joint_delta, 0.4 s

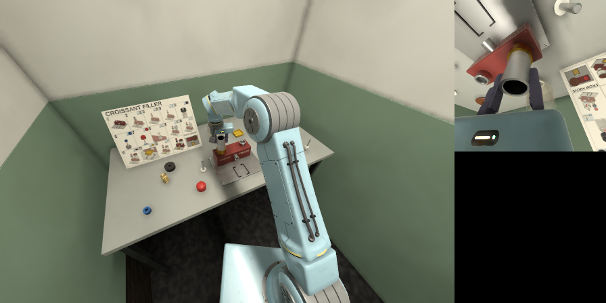R joints -24 39 8 78 -27 74 1, 577 289 155, 0 0 -100, -20 98 0, 41. Torso joints 437. Base. Head 5 45. Camera 22 192 647, 70 6 -71, 8 -100 0

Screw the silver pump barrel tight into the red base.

R435515370467585519939491 B500500500 E500500
